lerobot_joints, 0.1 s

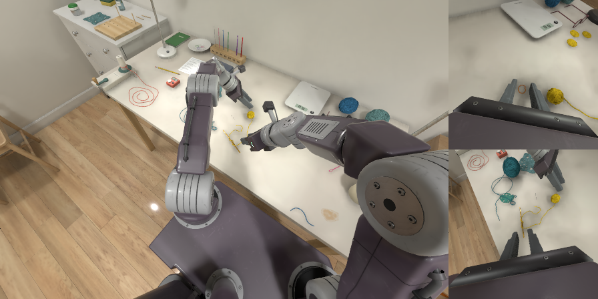R joints -45 21 114 49 19 111, 347 193 874, 19 54 -82, 94 -33 0, 24. L joints 32 69 49 45 64 76, 606 333 767, 41 -50 -76, -77 -64 0, 33. Torso joints 520. Camera -4 42 1417, 42 31 -86, 59 -81 0
{"right_j1.pos": -45.2, "right_j2.pos": 21.1, "right_j3.pos": 113.8, "right_j4.pos": 48.9, "right_j5.pos": 19.2, "right_j6.pos": 111.2, "right_grip.pos": 22, "left_j1.pos": 32.1, "left_j2.pos": 69.2, "left_j3.pos": 49.2, "left_j4.pos": 45.3, "left_j5.pos": 63.9, "left_j6.pos": 76.1, "left_grip.pos": 30, "t1.pos": 520.4}

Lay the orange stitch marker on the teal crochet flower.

{"right_j1.pos": -45.1, "right_j2.pos": 21.2, "right_j3.pos": 113.6, "right_j4.pos": 48.8, "right_j5.pos": 19.3, "right_j6.pos": 111.3, "right_grip.pos": 22, "left_j1.pos": 32.1, "left_j2.pos": 69.6, "left_j3.pos": 48.8, "left_j4.pos": 45.3, "left_j5.pos": 63.9, "left_j6.pos": 76.1, "left_grip.pos": 30, "t1.pos": 520.2}
